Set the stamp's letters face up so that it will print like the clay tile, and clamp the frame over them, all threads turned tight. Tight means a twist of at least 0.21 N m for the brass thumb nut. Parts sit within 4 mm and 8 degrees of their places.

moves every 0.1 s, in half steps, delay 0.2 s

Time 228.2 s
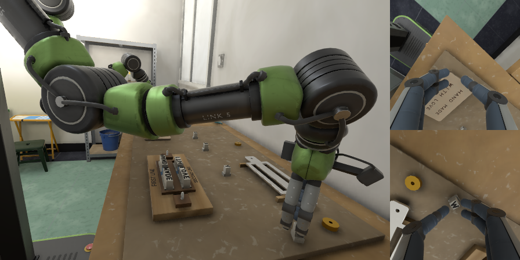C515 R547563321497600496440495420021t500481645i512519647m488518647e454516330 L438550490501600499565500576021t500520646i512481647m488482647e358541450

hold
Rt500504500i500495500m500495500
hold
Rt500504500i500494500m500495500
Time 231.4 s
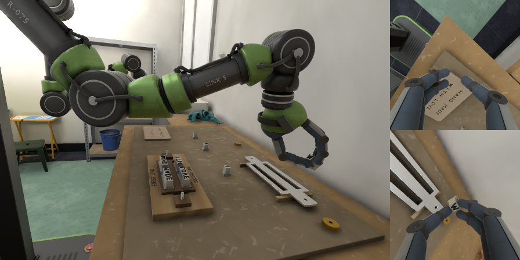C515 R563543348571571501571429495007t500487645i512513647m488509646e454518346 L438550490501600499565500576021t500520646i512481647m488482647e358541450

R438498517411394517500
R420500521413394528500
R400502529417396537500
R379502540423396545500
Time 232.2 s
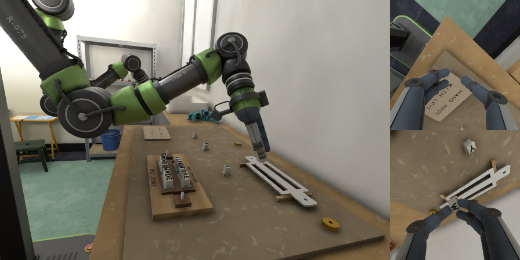C515 R534544359539592503509493599007t500487645i512513647m488509646e438528357 L438550490501600499565500576021t500520646i512481647m488482647e358541450

R351514570482404545500
R351516570489400545500
R360516566492392539500
R379512562494382532500
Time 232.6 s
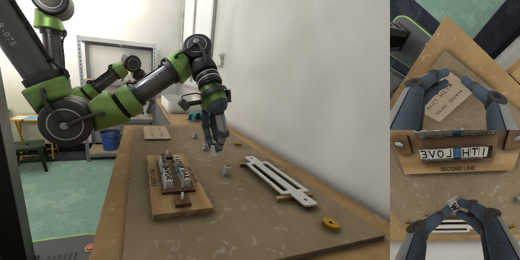C515 R508546371512599504456502590007t500487645i512513647m488509646e424534358 L438550490501600499565500576021t500520646i512481647m488482647e358541450

R408510555497382520500
R434508547498390510500
R458514535499418504500
R477526519500452502500
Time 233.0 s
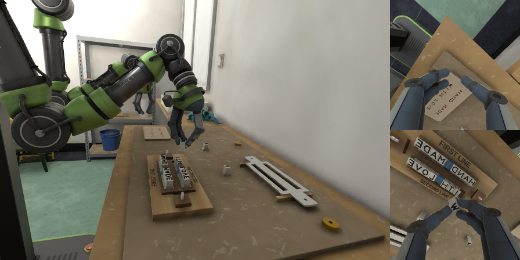C515 R491548380495600502410495544007t500487645i512513647m488509646e412538355 L438550490501600499565500576021t500520646i512481647m488482647e358541450

R490534508502478500500
R496534501
R498530500
R498522500
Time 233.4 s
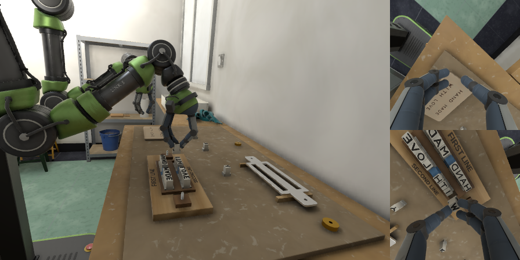C515 R488553383494600501403494524007t500487645i512513647m488509645e407539353 L438550490501600499565500576021t500520646i512481647m488482647e359541450

R498516500
R498510500
R499506498
hold
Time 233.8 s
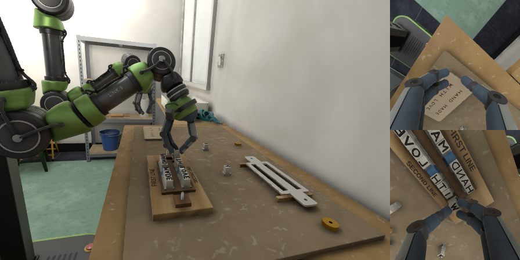C515 R488556383494600501403494523007t500487645i512513647m488509646e406540352 L438550490501600499565500576021t500520646i512481647m488482647e359541450

hold
R498500500
hold
hold
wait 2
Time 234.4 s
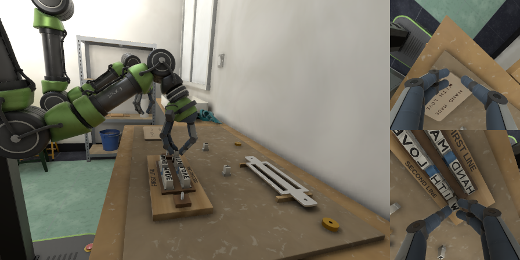C515 R488557383494600501403494524007t500487645i512513647m488509646e405540352 L438550490501600499565500576021t500520646i512481647m488482647e358541450

R500500498
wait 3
R499500496
R500500492498500500500
R500502490
R500502490
hold
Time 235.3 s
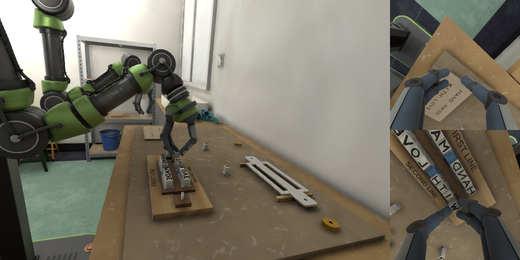C515 R489557382495600501403495524007t500487645i512513647m488509646e405540352 L438550490501600499565500576021t500520646i512481647m488482647e358541450

R499504496
R499508498
R499510498
R498510500500498500500
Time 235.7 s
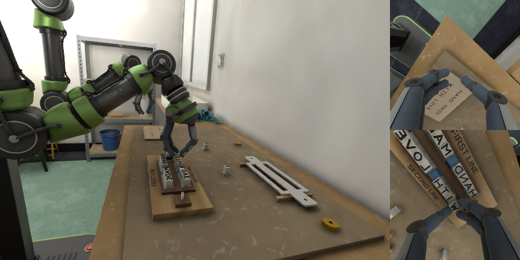C515 R489558381495600500403495524007t500487645i512513647m488509646e405540352 L438550490501600499565500576021t500520646i512481647m488482647e358541450

R498508500500496500500
hold
hold
hold
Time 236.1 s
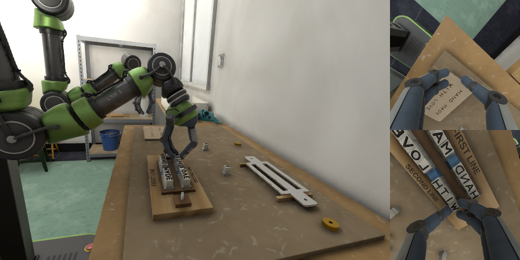C515 R489560381494600500403495522007t500487645i512513647m488509646e404540351 L438550490501600499565500576021t500520646i512481647m488482647e358541450

Rt500505498i500494498m500498499
R498502500m500497499
Rt500501500i500498500m500499500
Rt500498500i500501500m500502500
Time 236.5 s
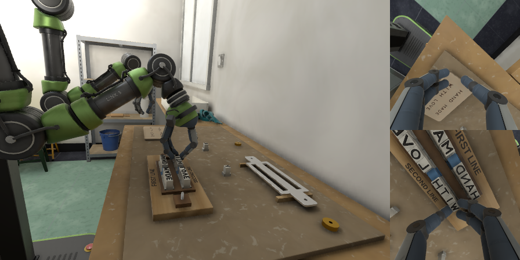C515 R489560381494600500403495522006t500487645i512513647m488508645e404540351 L438550490501600499565500576021t500520646i512481647m488482647e358541450

Rt500497500i500502500m500504501
Rt500496500i500504500m500505501
Rm500504500
Rm500505500
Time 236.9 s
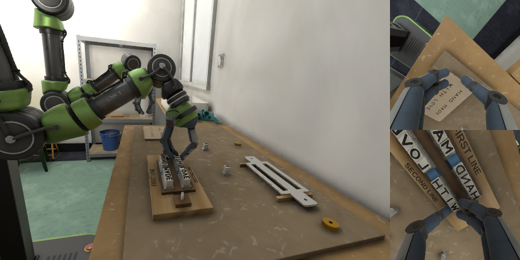C515 R489560381494600500403495522011t500484645i512515647m488510646e404540351 L438550490501600499565500576021t500520646i512481647m488482647e358541450

Ri500500499
Rm500504501
hold
hold
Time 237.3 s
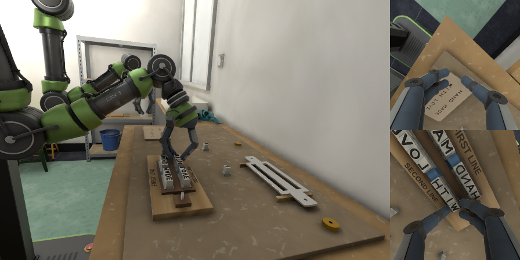C515 R489560381494600500403495522016t500483645i512517646m488516646e404540351 L438550490501600499565500576021t500520646i512481647m488482647e358541450

R499484498
R501466496500502500500
R514434495500508498500
R529406491501518496500t500498500i500502500m500502500
R551382486499530496500
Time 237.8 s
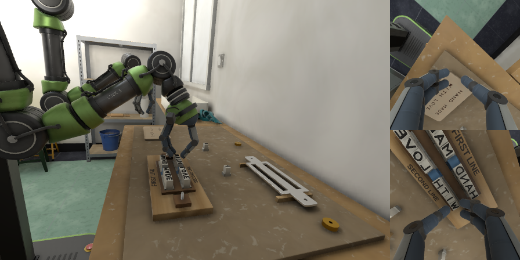C515 R489556381495600500403495523017t500483645i512517646m488516646e406540352 L438550490501600499565500576021t500520646i512481647m488482647e358541450

R566370482500538494500
R573374481498540491500
R570388483498536491500
R549418485498528493500
